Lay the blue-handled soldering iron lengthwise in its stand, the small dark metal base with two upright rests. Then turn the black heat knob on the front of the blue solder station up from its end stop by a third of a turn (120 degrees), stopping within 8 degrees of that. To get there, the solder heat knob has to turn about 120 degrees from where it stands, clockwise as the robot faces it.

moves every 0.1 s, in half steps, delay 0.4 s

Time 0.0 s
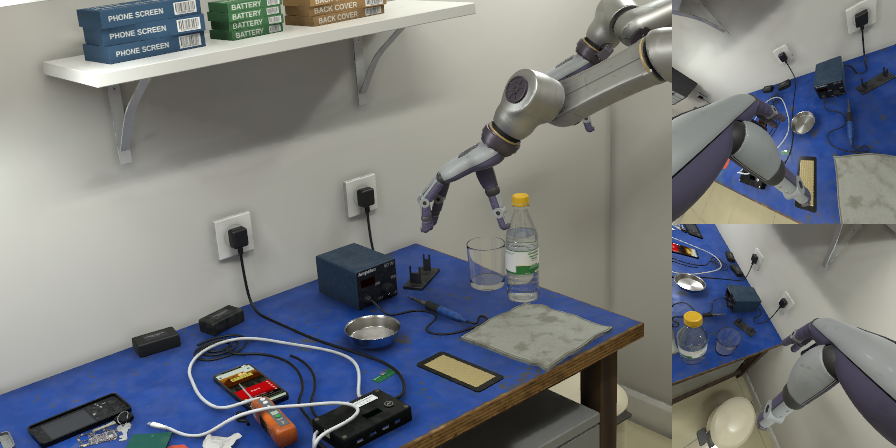C519 R603618716499600500406499534105t516488636i528615637m506616638r482616634 L541633623501600500594500466105t517512636i528385637m506384638r482384634

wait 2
Lr501510502
Lr504541499
Lr506569479
Lr505570459
Lr503544463
hold
Lr500505490
Lr500503491
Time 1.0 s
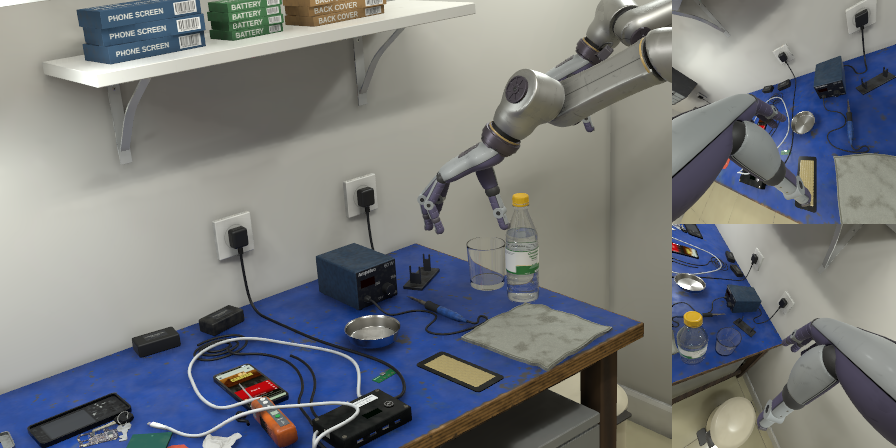C519 R603618716499600500406499534105t516488636i528615637m506616638r482616634 L542633623501600500594500466105t517512636i528385637m506384638r486423633

L498506504500496500500t500494501i499506501m500506500
L498514513499490498500t500489501i499511501m500512500
L497522521500486497500t500488501i499513500m500512500
L495528525500484497500t500488500i499510500m500512500
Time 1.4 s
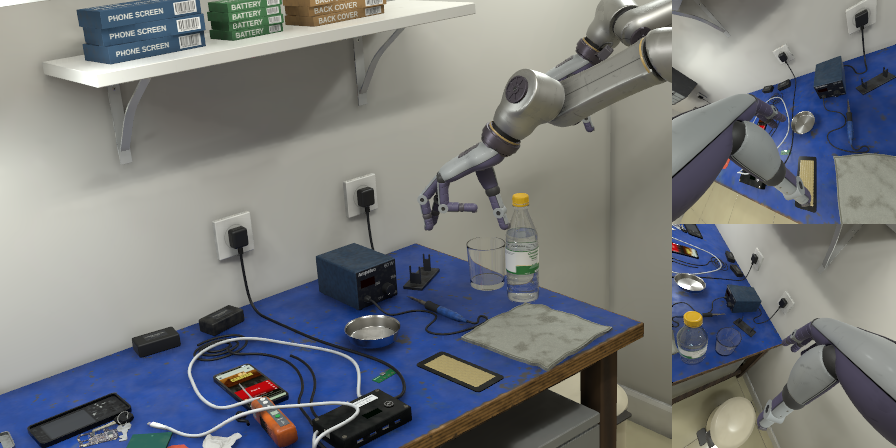C519 R603618716499600500406499534105t516488636i528615637m506616638r482616634 L542633623501600500594500466105t516512636i528385637m506384638r489467596

L494536529500480497500t500489500i499510500m500512500
L492542533500476497500t500488500i499511500m500512500
L493548538502474499500t500488500i499510500m500512500
L494552542503474500500t500489500i499510500m500512500
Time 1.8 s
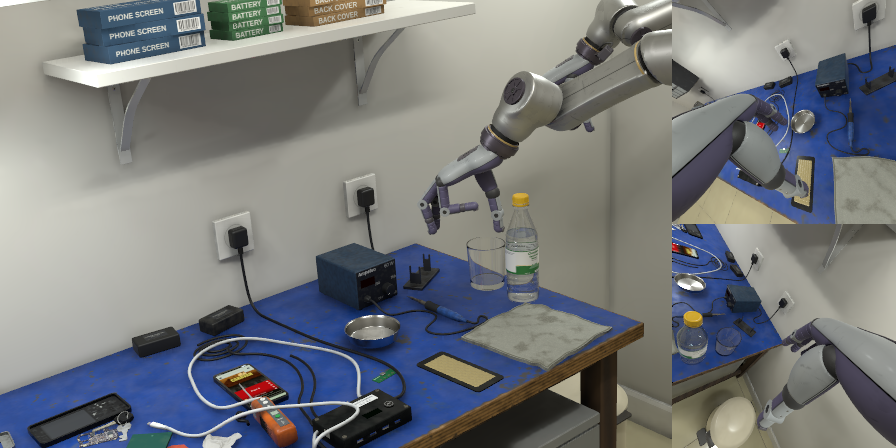C519 R603618716499600500406499534105t516488636i528615637m506616638r482616634 L541636625502600500596498472091t517503637i527395638m505394638r489469589

L494554542503476500500t500490500i499511500m500512500
L494554539503476500500t500491500i499512500m500507500
L496556541506476500500t500492500i499506500m500505500
L497554540507476499500t500497500i500504500m500503500
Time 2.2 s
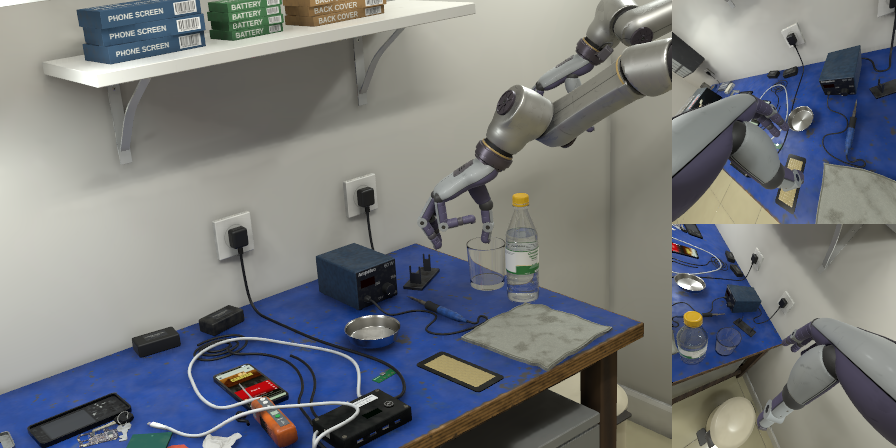C519 R603618716499600500406499534105t516488636i528615637m505616638r482616634 L540645632504600501599496489064t517489637i526408638m506409638r489469589

L497554540508474501500t500501500m500501500
L496554541510474502500t500496499i500504499m500504499r500501498
L496554541513476502500t500498500i500501500m500501500r500501500
L496552538513478502500t500495499i500503499m500503499r500501499
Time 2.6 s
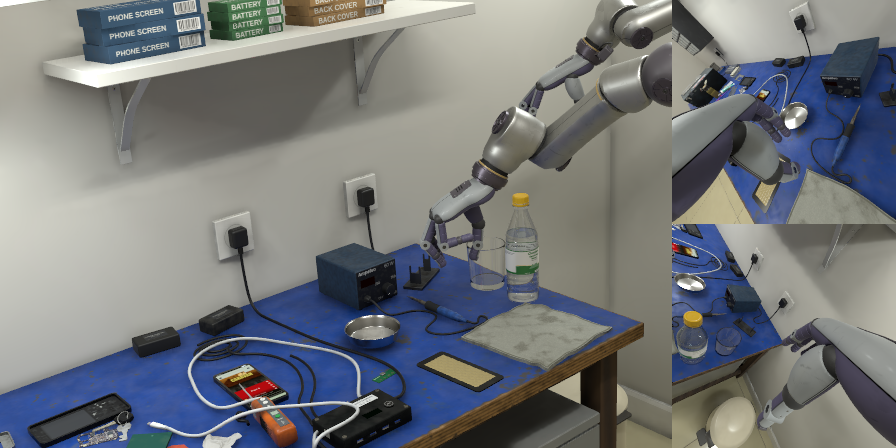C519 R603618716499600500406499534105t516488636i528615637m506616638r482616634 L539657641503600504600496507041t517478637i525421638m505420638r489469589

L498548531510480502500t500500501i500499500m500499500r500500501
L500546527510484502500t500501500
L499544520508488501500
L499540514506492500500
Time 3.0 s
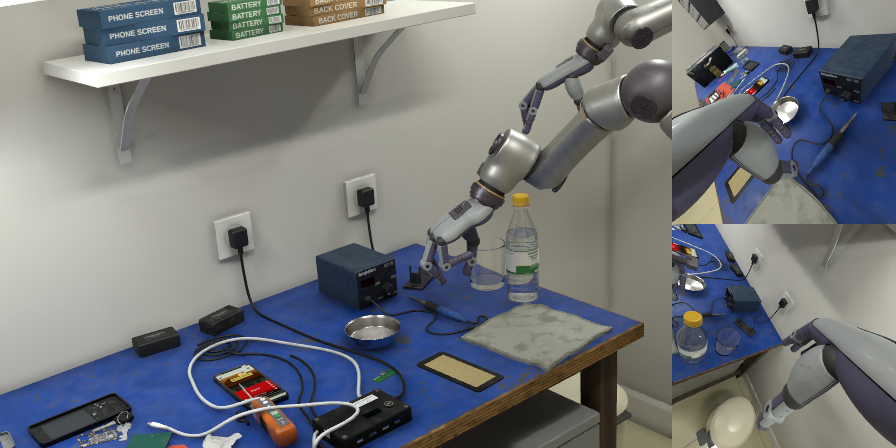C519 R603618716499600500406499534105t516488636i528615637m505616638r482616634 L538669650501599512597496526035t517475637i525423638m505423637r489470588

L499534511503494500500
L501528507
L500518503
L500508500
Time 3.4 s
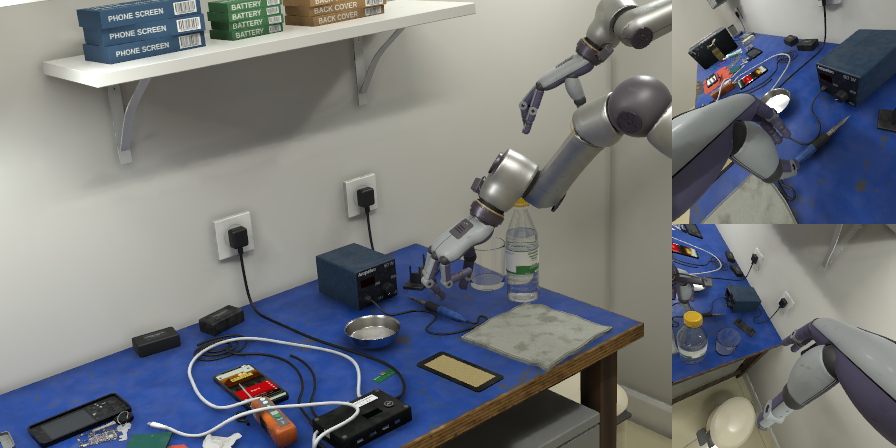C519 R603618716499600500406499534105t516488636i528615637m505616638r482616634 L537679656498598519593495537035t517475637i525423638m506422637r489470588

hold
hold
hold
L502502499501500502500
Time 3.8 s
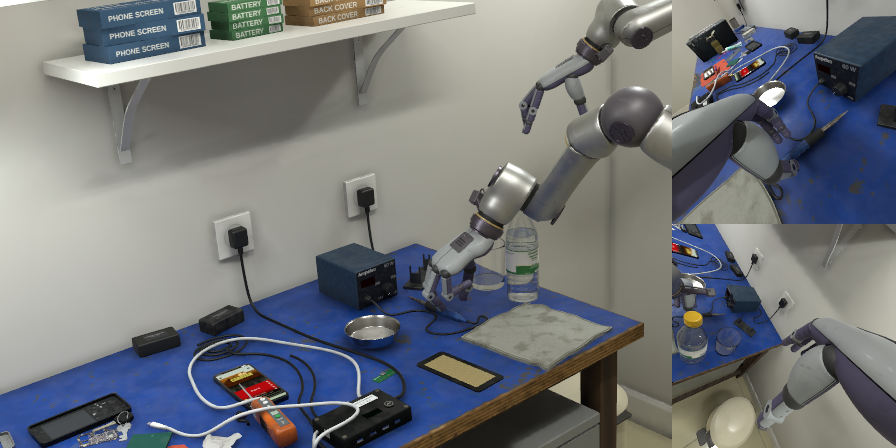C519 R603618716499600500406499534105t516488636i528615637m506616638r482616634 L537685658498598520592494540036t517475637i525423638m505422637r489470588

L502506496503500500500
L500510494503500500500
L499512496503502500500t500496500i500503500m500503500
L500512497t500497500i500501500m500501500r500500499
L500512500t500499500m500500501r500499500
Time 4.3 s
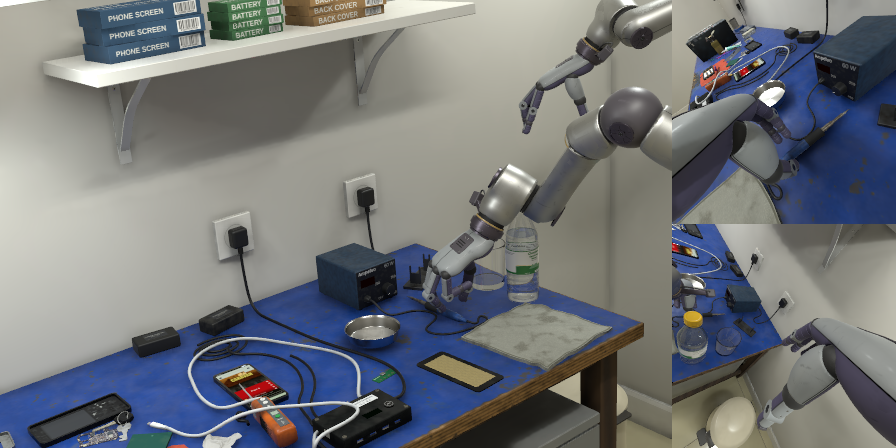C519 R603618716499600500406499534105t516488636i528615637m506616638r482616634 L537685658497598521592494540036t517475637i525423638m505422637r489470588

L500512503t500499500i500501500m500500501
L500510500t500492498i500505499m500504499r500500498
L500510500t500498500i500502500m500503500r500501500
L500510500t500494499i500503500m500504499r500501499
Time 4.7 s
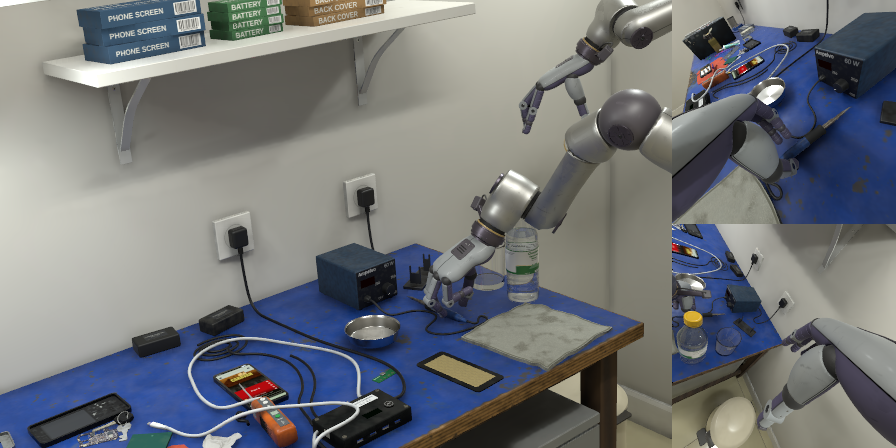C519 R603618716499600500406499534105t516488636i528615637m506616638r482616634 L537687657497597522592494539032t517473637i525424638m505424637r489470588

L500510500t500504501i500498500m500500501
L500508500t500502501i500499500r500500501
L500500500
hold
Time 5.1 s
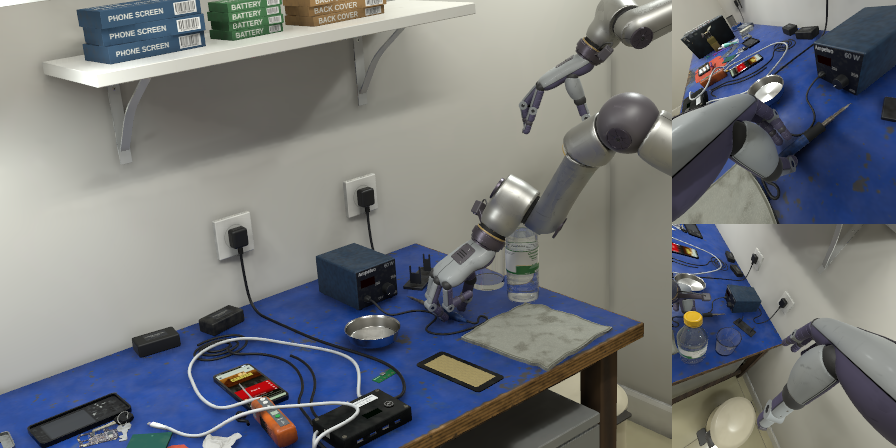C519 R603618716499600500406499534105t516488636i528615637m506616638r482616634 L537690657497597522592494539025t517468636i524427637m505426637r489469587

Lm500498500
Lm500498500
hold
hold
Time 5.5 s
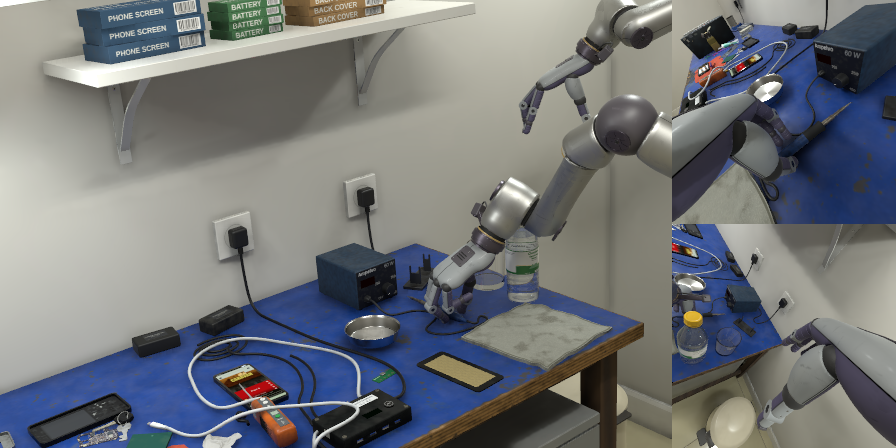C519 R603618716499600500406499534105t516488636i528615637m505616638r482616634 L537690657497598522592494539027t517471637i525426637m506427638r489470588

Lt500497500i500501501m500501501
Lt500494500i500504501m500504501
Li500504500m500504500
L501502502t500495500i499507500m500506500
Lt500495500i499507500m500506500
Lt500495500m500505500
Lt500499500i500501500m500505500
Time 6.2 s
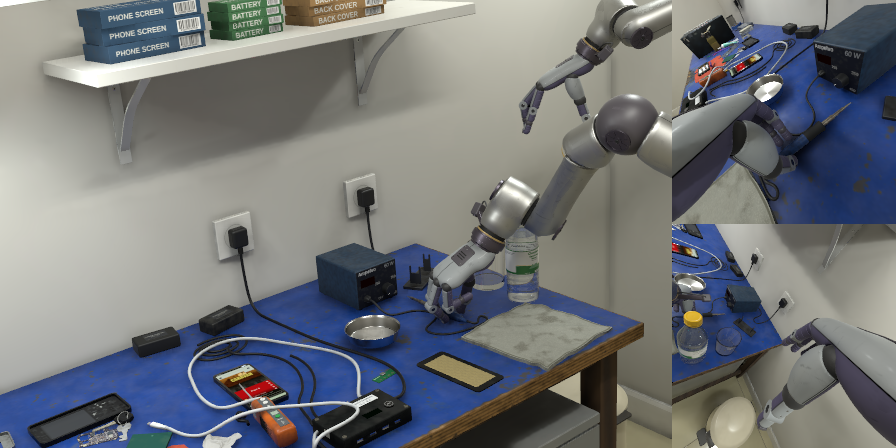C519 R603618716499600500406499534105t516488636i528615637m505616638r482616634 L537690657497597522592494539020t517466637i524429638m506429638r489470588

Lt500500499m500505500
Li500501499m500505500
Lt500490497i499507498m500502498r500500499
Lt501481495i499511497m500505497r500501496
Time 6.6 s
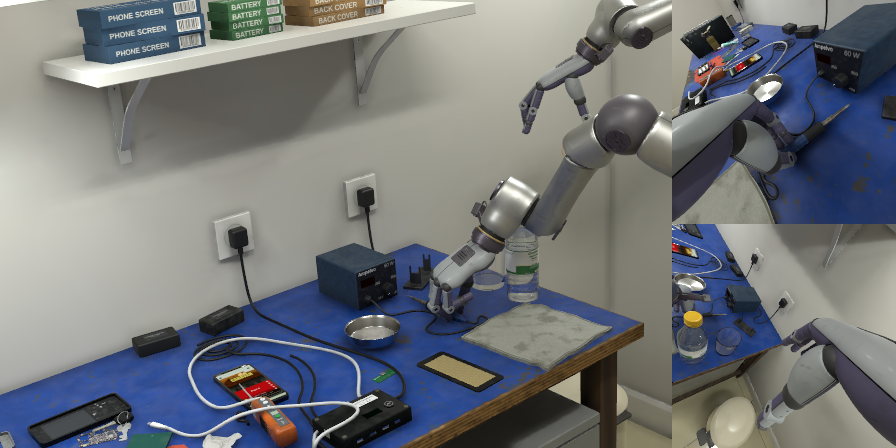C519 R603618716499600500406499534105t516488636i528615637m506616638r482616634 L537690657497597522592494539012t517463638i524433639m506435638r489470588

Lt502475492i499513496m500508495r500502495
Lt502480493i499511496m500507496r500501495
Lt501487496i499508497m500505497r500501495
Lt500493498i500506498m500502498r500501495
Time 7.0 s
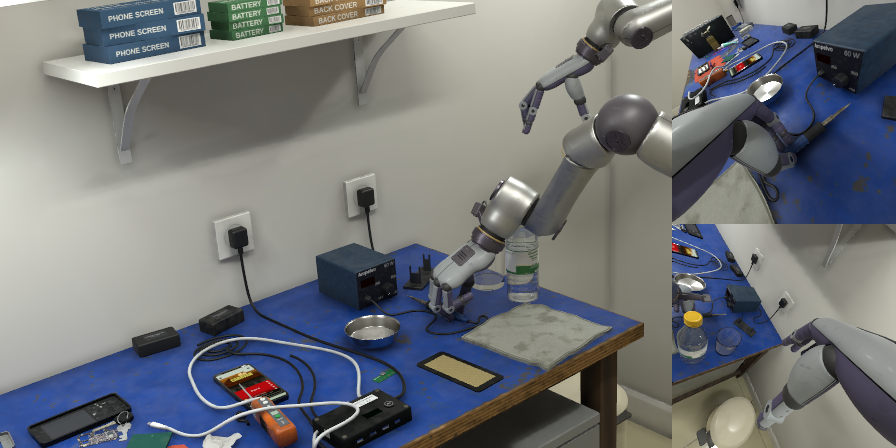C519 R603618716499600500406499534105t516488636i528615637m506616638r482616634 L537690657497597522592494539010t517462637i524435638m506437638r489470587

Lt500494499i500505499m500502499r500500496
hold
hold
Lt500493498r500500502
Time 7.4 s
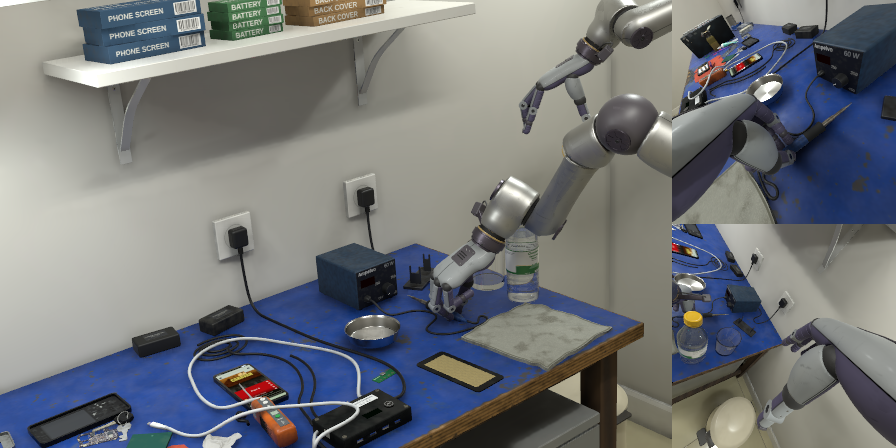C519 R603618716499600500406499534105t516488636i528615637m505616638r482616634 L537690657497597522592494539008t517461637i524435638m505437637r489471582

hold
L500498500
L499492498
L500480497
L500472497t500494498m500503499
L502466499t500496499i500502499r500500499
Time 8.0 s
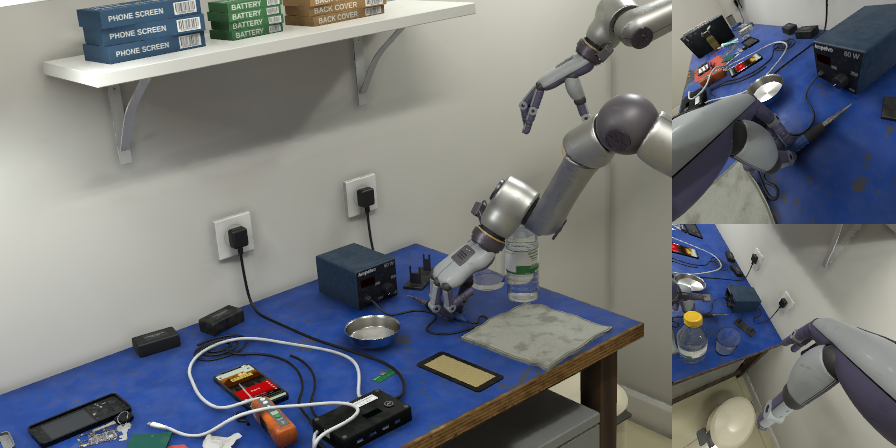C519 R603618716499600500406499534105t516488636i528615637m505616638r482616634 L537690657497597522592494539009t517462637i524435639m505437637r489472580

L500468500t500497499i500502499r500500497
L499478498t499502502i500502501m500501502r500498508
Lt499501502m500502502
Lt500500502i500503501m500503501
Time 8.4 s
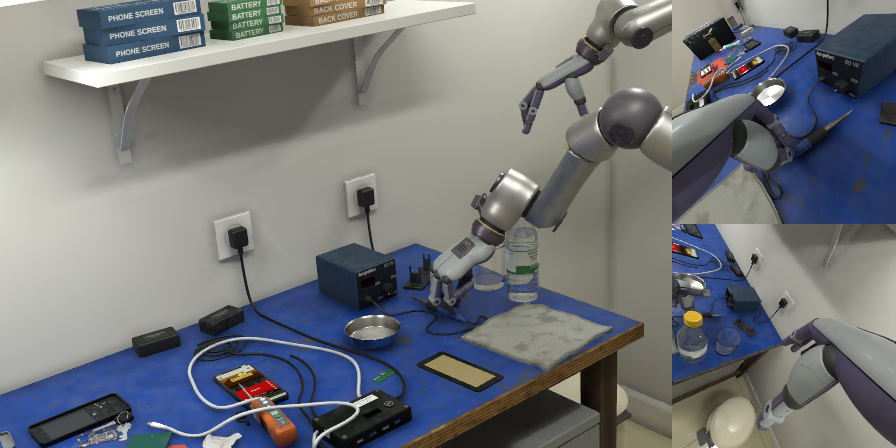C519 R603618716499600500406499534105t516488636i528615637m506616638r482616634 L537686657497597522592494539000t517455635i523440637m506440636r489472580

L500500500t500499500i500501500m500501500
Lt500502500i500496501m500500499
Lt499515502i501486503m500505494
Lt500534503i503466503m500513485
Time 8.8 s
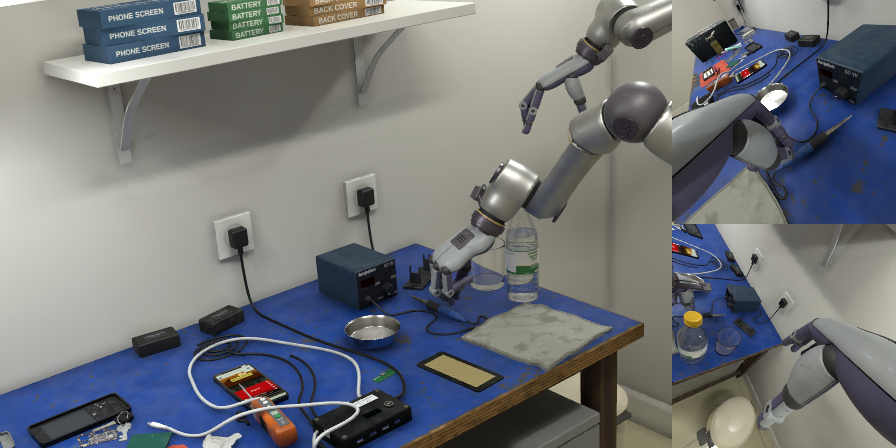C519 R603618716499600500406499534105t516488636i528615637m505616638r482616634 L537682657497597522592494539000t516456637i523442638m505441638r489470587

Lt501544501i504459501m500519469
Lt501540497i504461497m500516468
Lt501528495i503474495
hold
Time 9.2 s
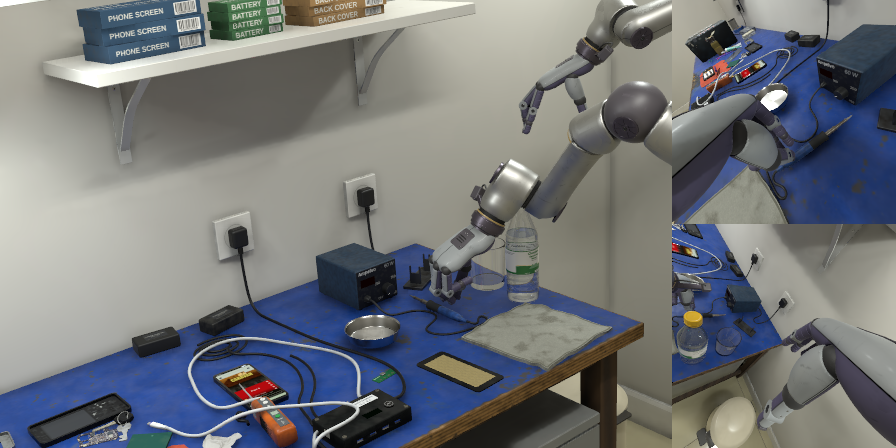C519 R603618716499600500406499534105t516488636i528615637m505616638r482616634 L537682657497597522592494539007t516463638i524434640m506445635r489470588

Lt500507498m500501496
Li500498500m500500498
Li500500501
hold
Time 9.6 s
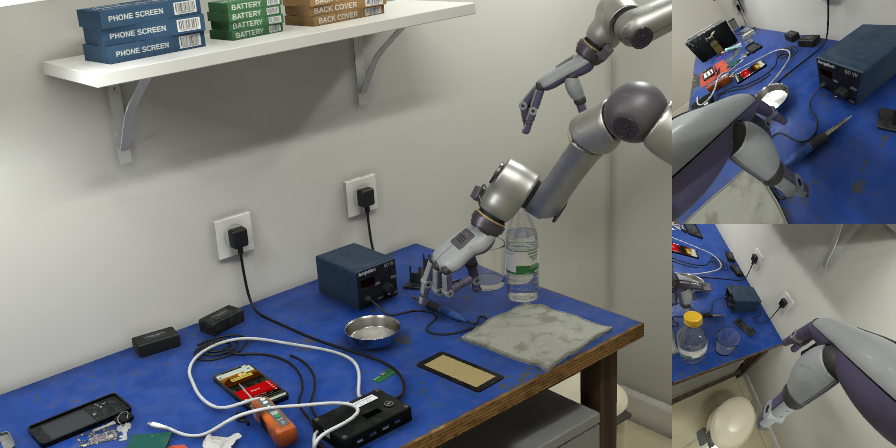C519 R603618716499600500406499534105t516488636i528615637m505616638r482616634 L537682657497597522592494539065t517508637i528389638m506463601r489470588

hold
L499486498496510495500t500494501i500502500
L497474500491522492500t499488501i499507500
L496474498487534488500t500484501i499512500
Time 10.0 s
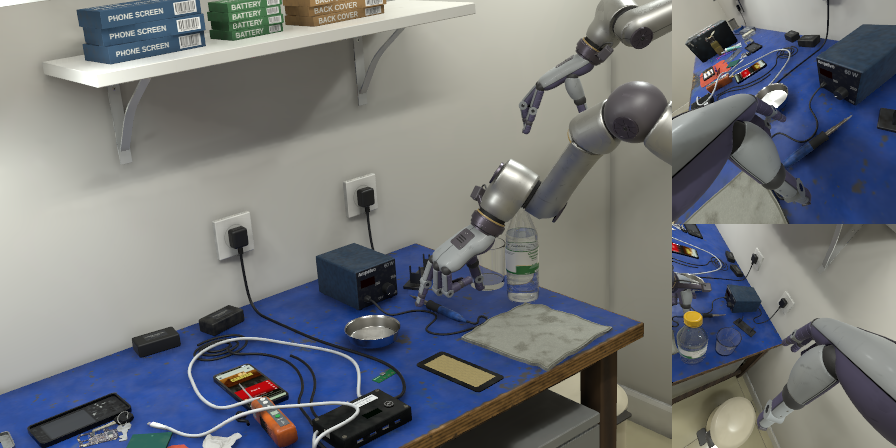C519 R603618716499600500406499534105t516488636i528615637m505616638r482616634 L537682657497597522592494539071t517512635i528386637m506464599r489470588

L496482498485542486500t500486500i499513500
L494486500485546486500t500487500i499513500
L494488500488550486500t500486500i499513500
L494490500491554489500t500484500i499513500
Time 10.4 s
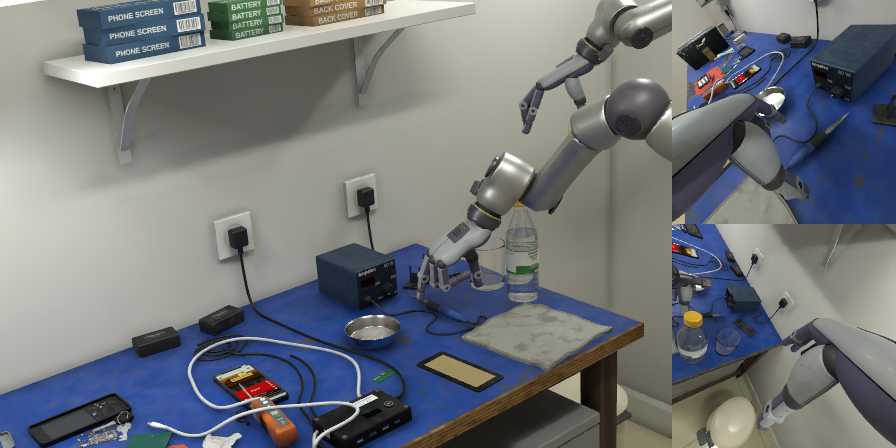C519 R603618716499600500406499534105t516488636i528615637m506616638r482616634 L537679656504598518595491528060t517504637i528391638m505463599r489470588

L494490500495554494500t500486500i499512500
L493490501499554496500t500490500i499512500
L493492501500552497500t500493500i499512500
L493494501502552499500t500499500i500504500m500500499r500500499
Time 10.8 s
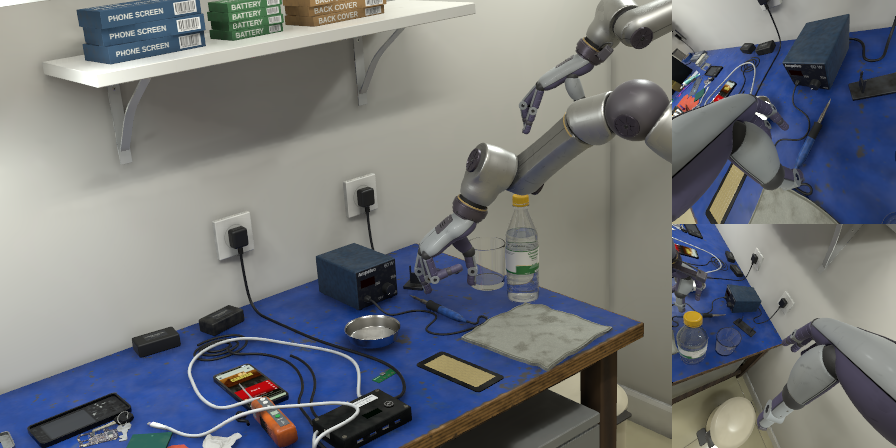C519 R603618716499600500406499534105t516488636i528615637m505616638r482616634 L537676656518598505598482495035t517487637i526408638m506463599r489470588

L496494501506552500500t500502500i500501500m500501500r500499500
L496496501507554502500t500502500i500501500m500500501
L498500501510554505500t500493498i499509498m500501498r500500498
L501502502512554508500t500498500i500502500m500499500r500501500
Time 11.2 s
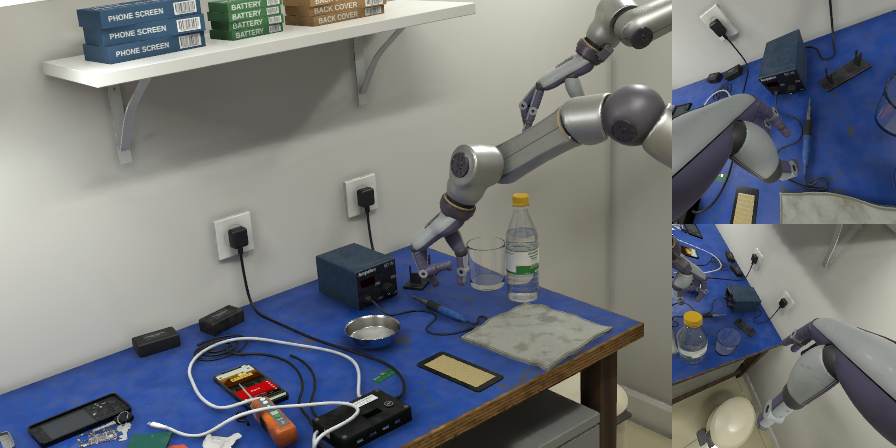C519 R603618716499600500406499534105t516488636i528615637m505616638r482616634 L535674656521598497588480458015t517474637i525422638m505463599r489470588

L503502500514556509500t500496500i500503500m500500499
L504506499515558514500t501491498i500508498m500501497r500501497
L509508498516558518500t500499500i500501500m500500501r500500501
L510510496516558521500t500502501i500497501
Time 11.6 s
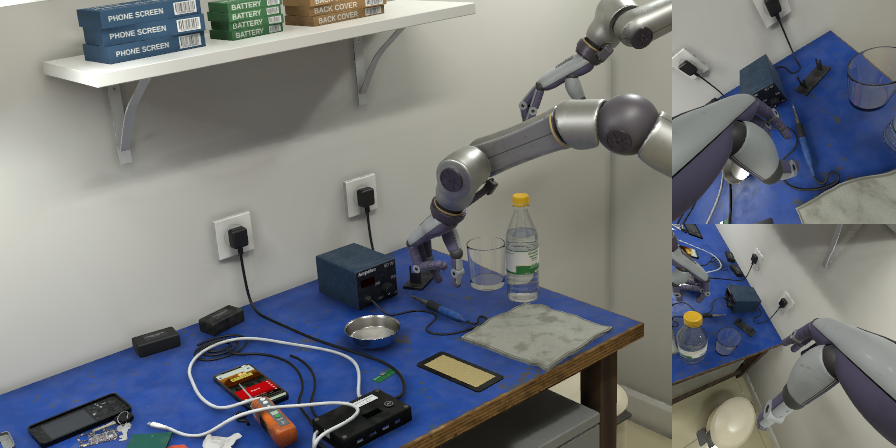C519 R603618716499600500406499534105t516488636i528615637m505616638r482616634 L534673656516599495565486426011t517473636i524427637m505464598r489469587

L510512496515558524500
L510516494517560528500
L512516492519560531500t500501500
L512514492520556535500
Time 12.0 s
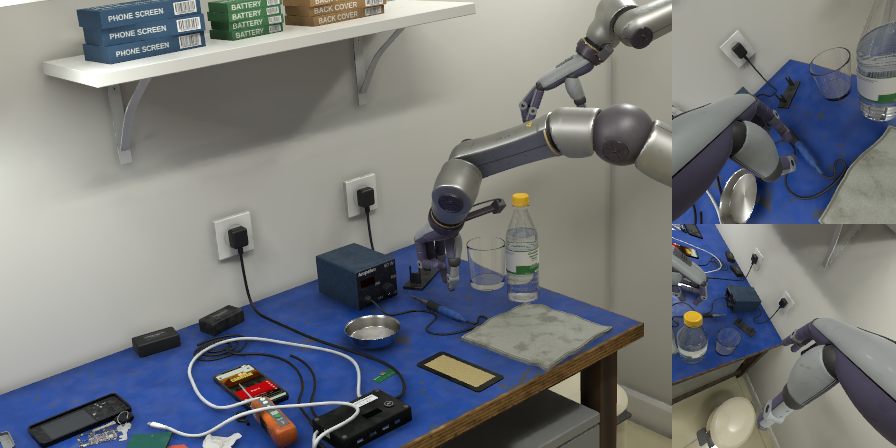C519 R603618716499600500406499534105t516488636i528615637m506616638r482616634 L535674657503600502529501404004t517468636i524430637m506464597r489470587

L510516494522554537500
L509516495521550540500
L509518495524548543500
L507518499523542541500
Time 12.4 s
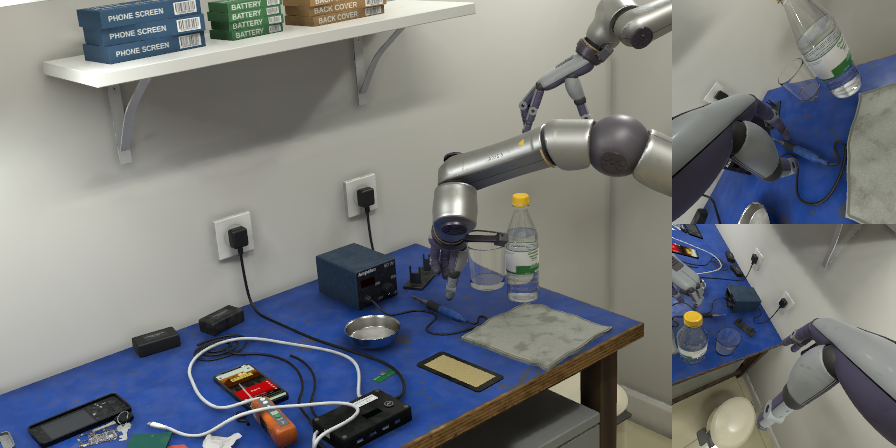C519 R603618716499600500406499534105t516488636i528615637m506616638r482616634 L537677656485597517484515402011t517472637i525425638m506464599r489470588

L503524500520534535500
L503530503518526530500
L500534506513518521500
L498524504505508512500
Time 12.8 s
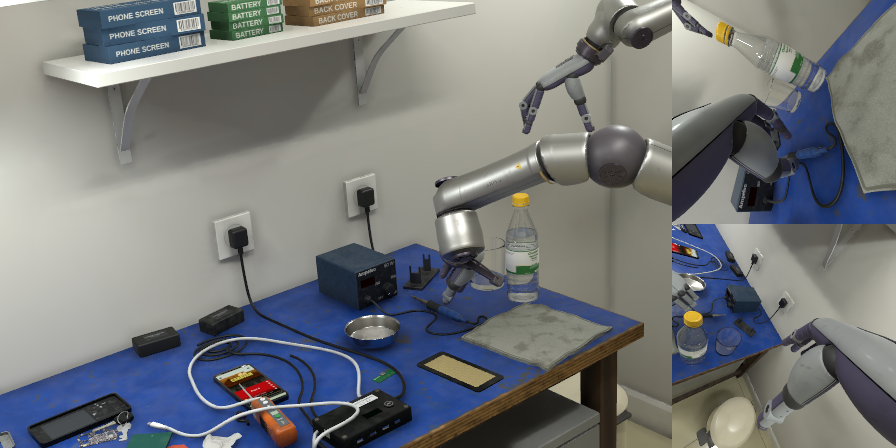C519 R603618715499600500406499534105t516488636i528615637m505616638r482616634 L538680656465583544443519420011t517473637i525425638m506464599r489470588

hold
L500500500
hold
Lt500499500i500501500
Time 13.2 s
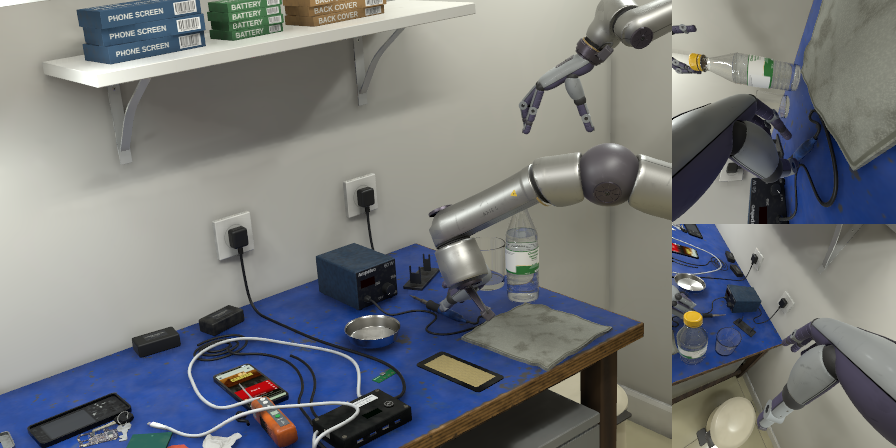C519 R603618716499600500406499534105t516488636i528615637m506616638r482616634 L538686658460572556430515430011t517473637i525425638m505464599r489470588

L498504501500502500500t500495499i499505499m500500499r500500499
L494508502t500498500i500502500m500500499r500499500
L494510502i500502500m500499500
L497510503t500499500i500502500m500501500
L497512503t500500501i500501500m500500501
L495512504t500499500i500499500
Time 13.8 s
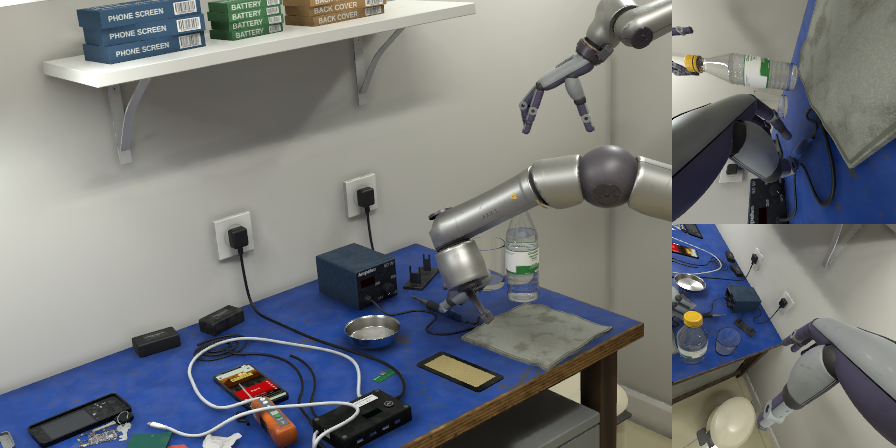C519 R603618716499600500406499534105t516488636i528615637m506616638r482616634 L538686658459572557429514431010t517472637i524427638m506464599r489470588

L498510504i500499500
L500508503i500499500
L500508500
L499510498
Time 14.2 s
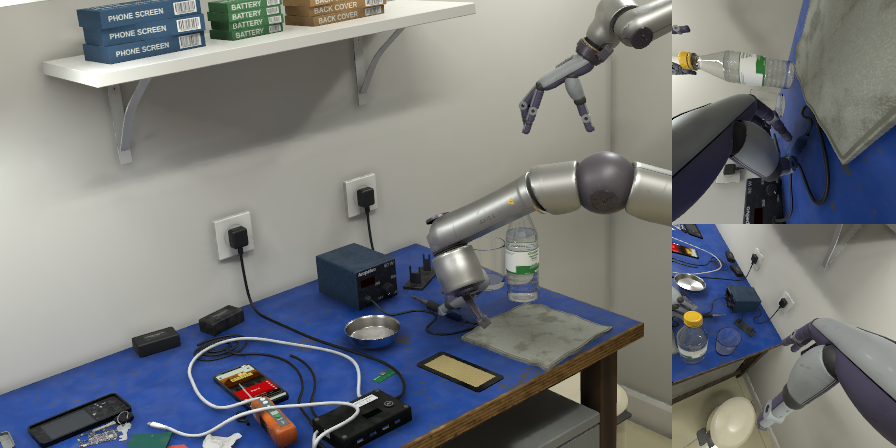C519 R603618716499600500406499534105t516488636i528615637m505616638r482616634 L537689658460572557429514431006t517470637i524430638m506464598r489469588

L500510500
L500500500
L500498500
Lt501501500
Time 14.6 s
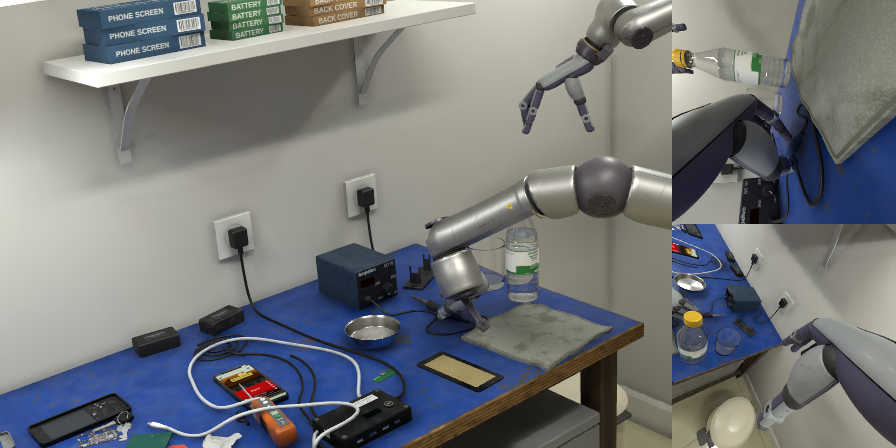C519 R603618716499600500406499534105t516488636i528615637m505616638r482616634 L536691659460572557429514431007t517469637i524428638m505464599r489469588

hold
hold
hold
Lt500498500i500502500
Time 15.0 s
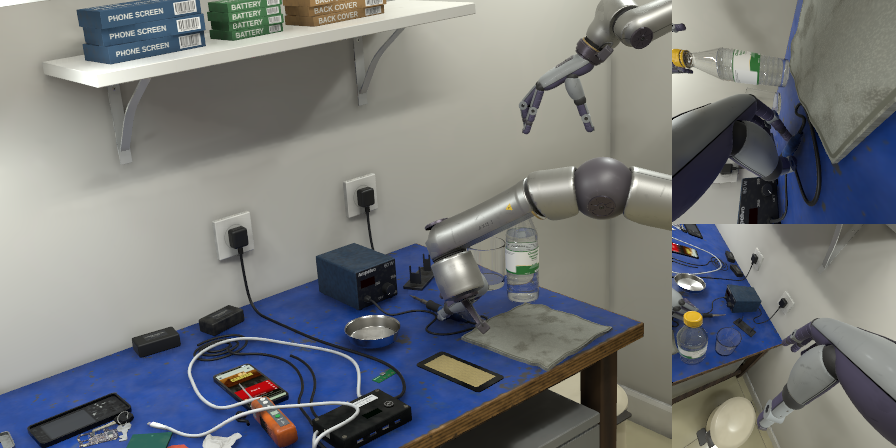C519 R603618716499600500406499534105t516488636i528615637m506616638r482616634 L536691659459572557429514431006t516469637i524428638m506464599r489469588

Lt500496500i499505500
hold
Lt500496500i500505500
Lt500497500i500505500
Lt500497500i500505500
Lt500496500i500505500
Lt500498499i500503499m500500499r500501499
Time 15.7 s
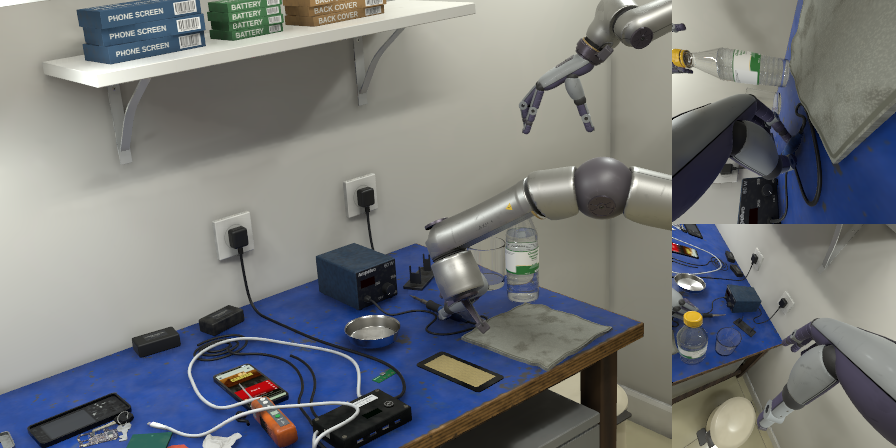C519 R603618716499600500406499534105t516488636i528615637m506616638r482616634 L536691659460572557429514431001t517466637i524433638m506464599r489469588

Lt501493498i500507497m500501496r500501496
Lt501488496i499512495m500502495r500502495
Lt501487496i499512495m500502495r500501495
Li499512495m500502495r500501495
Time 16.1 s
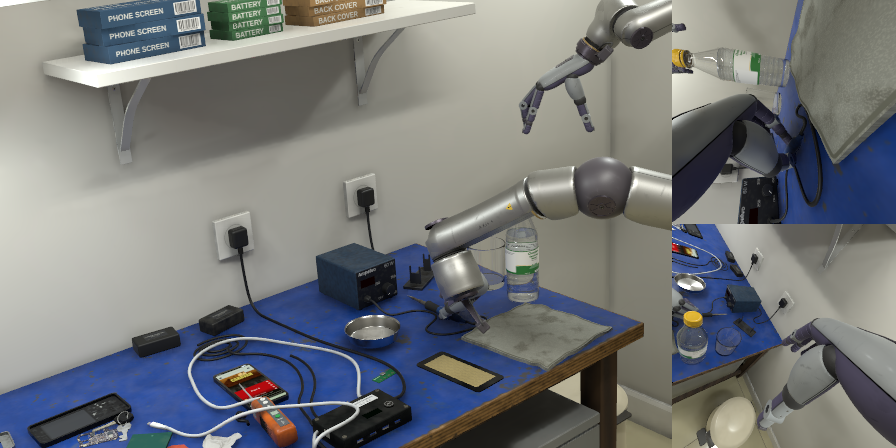C519 R603618716499600500406499534105t516488636i528615637m505616638r482616634 L536691659460572557429514431000t516465637i524436639m505463599r489469588

Lm500502495r500501495
Lm500502495r500501495
Lm500502495r500501495
Lm500502495r500501495
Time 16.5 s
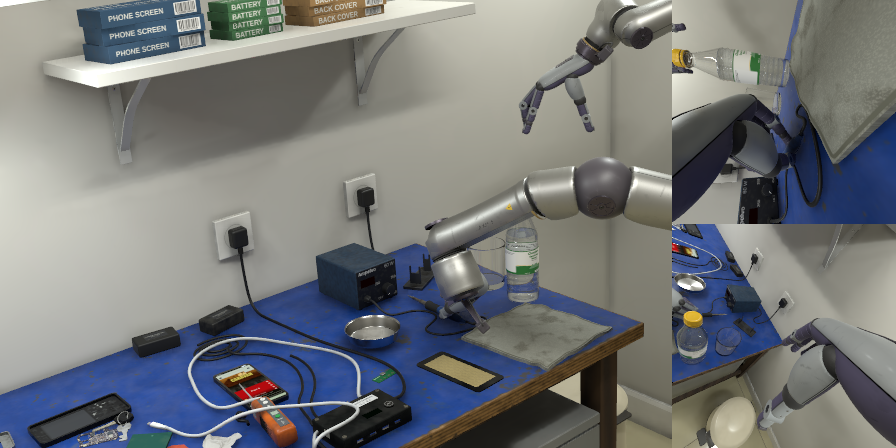C519 R603618716499600500406499534105t516488636i528615637m506616638r482616634 L536691659459572557429514431000t516463636i523437638m505465594r489471582

Lt503488497m500501495r500501495
Lm500501495r500500495
Rr500499500 Lm500501495r500500496
Rr502483502 Lm500501495r500500497
Rr505447493 Lm500501495
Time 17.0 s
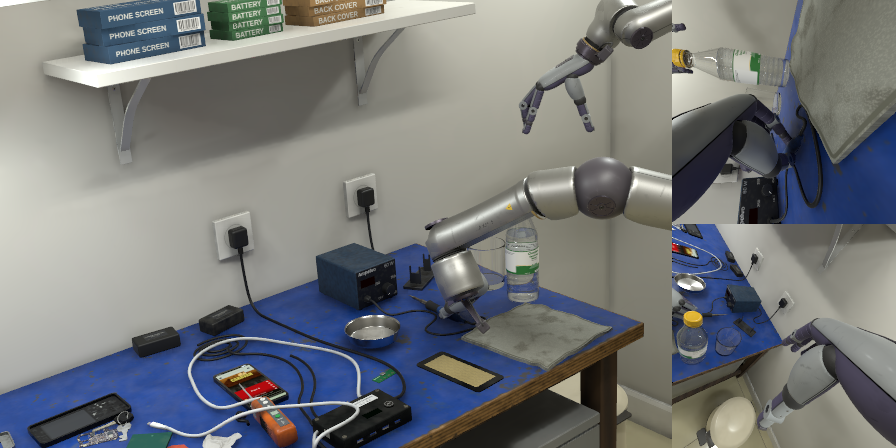C519 R603618716499600500406499534105t516488636i528615637m506616638r482616634 L536691659459572557429514431000t516463636i523438638m505467588r489472575

Rr506426470 Lm500501495
Rr505437461
Rr502465462
hold
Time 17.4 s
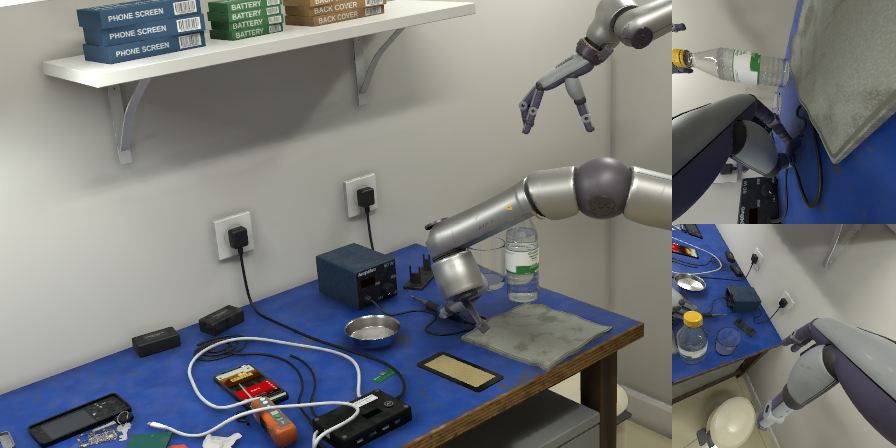C519 R603618716499600500406499534105t516488636i528615637m506616638r484596636 L536691659459572557429514431000t516463636i523437638m505468583r489472571

Rr500495489
R497500500t500502501i500498501m500497500r500498495 L500498500
R486500493499498498500t500508501i499492501m500492500 L502482499500502500500
R474500488499496496500t500512501i499489501m500488500 L506460498501504502500
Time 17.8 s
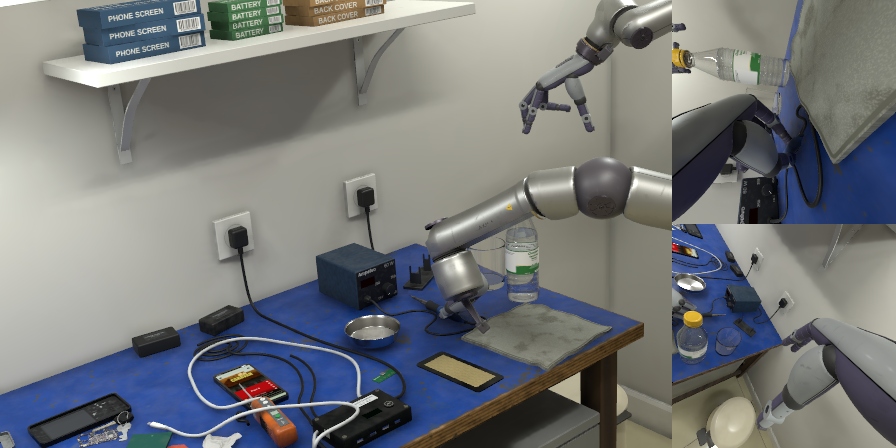C519 R603618716499600500406499534105t517488636i528615637m506616638r489533596 L536691659459572557429514431000t516463636i523437638m506469580r489472570

R464500483499496496500t500512501i499489500m500488500 L513438502504508502500
R458500479499494496500i499491499m500488500 L518422508506514500500
R454500474499490496500i499491499m500488500 L523412514506520500500
R450502470499488496500t500503498i499489500m500488500 L529408518507524502500
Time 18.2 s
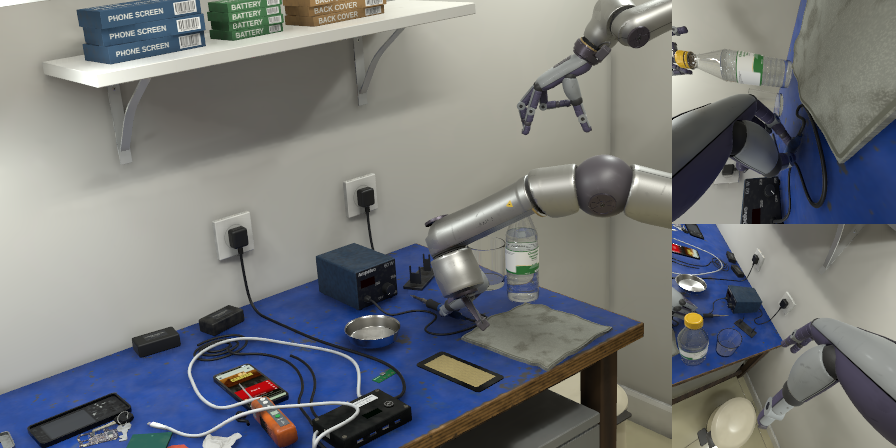C519 R601618715500600499406500533103t517491636i528610639m506611638r489531589 L537688659460572557428514432000t516463636i523437638m505469580r489472570

R447502467500486497500t500507499i499488500m500488500 L534406521507524502500
R446502465502484499500t500510500i499488500m500488500 L535404522505522503500
R446500465503484500500t500511500i499488500m500490500 L535404522505518503500
R444500464503482500500t500511500i500495500m500495500 L533406522505518503500
